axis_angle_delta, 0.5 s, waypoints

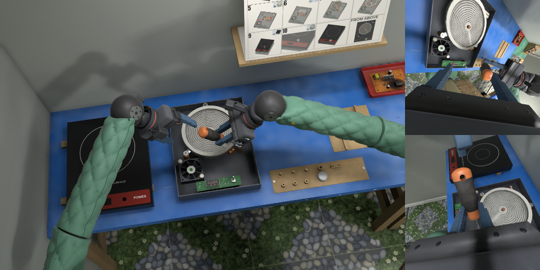R 699 159 214, 9 70 -71, 99 -13 0, 27. L 721 270 270, -7 -62 -78, 3 -78 62, 90. Base. Camera 105 317 1415, 46 -8 -89, -26 -96 -5

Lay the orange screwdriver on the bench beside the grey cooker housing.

right position: 0.3 -3.0 0.3; rotation: -0.53 -0.53 0.66 16.5; gripper: 0.0
left position: 2.5 10.1 -3.7; rotation: 0.50 0.46 0.74 21.9
base: 0.0 0.0 0.0
